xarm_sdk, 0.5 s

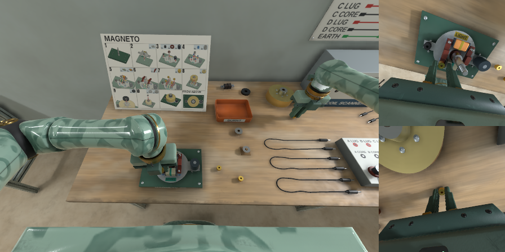R 562 -463 21, 0 0 -100, -2 -100 0, 15. L 304 89 71, 1 -1 -100, 7 -100 1, 22. Base. Head 0 55. Camera 140 0 538, 57 0 -82, 0 -100 0
right.set_servo_cartesian([561.9, -462.9, 21.1, 179.9, 0.1, -1.4])
right.set_gripper_position(115)
left.set_servo_cartesian([304.2, 89.0, 70.6, 179.5, -0.6, 4.0])
left.set_gripper_position(174)
base.move(0.0, 0.0, 0.0)
head.move(0.0, 55.1)

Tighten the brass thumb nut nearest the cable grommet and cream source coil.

right.set_servo_cartesian([561.9, -462.7, 20.9, 179.9, 0.1, -1.4])
right.set_gripper_position(0)
left.set_servo_cartesian([304.4, 88.9, 70.9, 179.2, 0.0, 68.0])
